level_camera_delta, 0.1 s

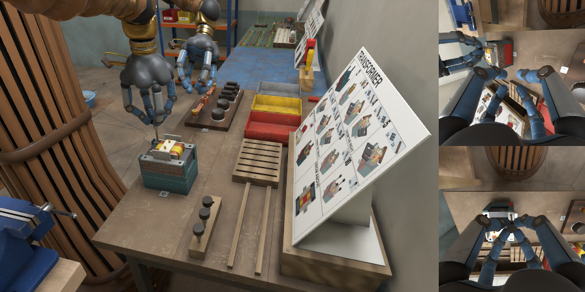R -183 351 636, -2 100 3, 86 1 52, 19, tips 0 -19 178, 20 0 178, 0 19 178, -19 0 179. L -86 337 818, -17 71 -68, -56 50 66, 35, tips 0 28 179, 27 0 179, 0 -28 179, -28 0 178. Base. Camera 542, 0 58 82, 100 0 0

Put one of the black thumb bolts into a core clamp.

R500511500501500500485t500507496i489500494m500489495r511500494 L500500500500500500501t500500500i501500500m500500500r500500500 B500500500
